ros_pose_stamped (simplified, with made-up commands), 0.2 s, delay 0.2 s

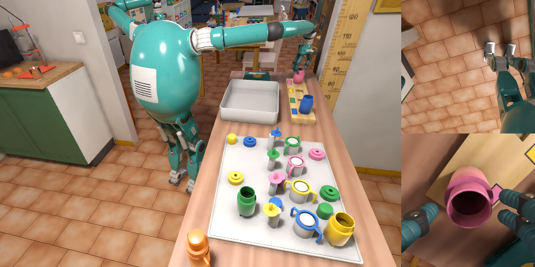R 477 -630 946, 0 1 -100, -88 47 1, 61, tips 0 -39 146, 12 39 147, -12 38 147. L 329 330 1098, 0 -1 -100, 0 -100 1, 126, tips 0 75 145, 12 -74 147, -12 -74 147. Base. Camera -921 -852 1475, 64 47 -61, 55 -84 -6
right_pose: {position: {x: 0.4774, y: -0.6302, z: 0.9455}, orientation: {x: -0.513, y: 0.858, z: 0.005, w: 0.001}}
right_gripper: {position: 0.0606}
right_thumb: {thumb_x: 0.0000, thumb_y: -0.0391, thumb_z: 0.1455}
right_index: {index_x: 0.0115, index_y: 0.0386, index_z: 0.1469}
right_middle: {middle_x: -0.0115, middle_y: 0.0385, middle_z: 0.1470}
left_pose: {position: {x: 0.3291, y: 0.3304, z: 1.0985}, orientation: {x: 1.000, y: 0.000, z: 0.000, w: 0.003}}
left_gripper: {position: 0.1261}
left_thumb: {thumb_x: 0.0000, thumb_y: 0.0751, thumb_z: 0.1454}
left_index: {index_x: 0.0115, index_y: -0.0740, index_z: 0.1466}
left_middle: {middle_x: -0.0115, middle_y: -0.0740, middle_z: 0.1466}
base: {forward: 0.0000, left: 0.0000, turn_left: 0.000}

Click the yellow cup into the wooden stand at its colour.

right_pose: {position: {x: 0.4777, y: -0.6299, z: 0.9754}, orientation: {x: -0.513, y: 0.858, z: 0.005, w: 0.002}}
right_gripper: {position: 0.0620}
right_thumb: {thumb_x: 0.0000, thumb_y: -0.0395, thumb_z: 0.1455}
right_index: {index_x: 0.0115, index_y: 0.0386, index_z: 0.1466}
right_middle: {middle_x: -0.0115, middle_y: 0.0384, middle_z: 0.1467}
left_pose: {position: {x: 0.3291, y: 0.3305, z: 1.0982}, orientation: {x: 1.000, y: 0.000, z: 0.000, w: 0.003}}
base: {forward: -0.0002, left: -0.0001, turn_left: 0.000}
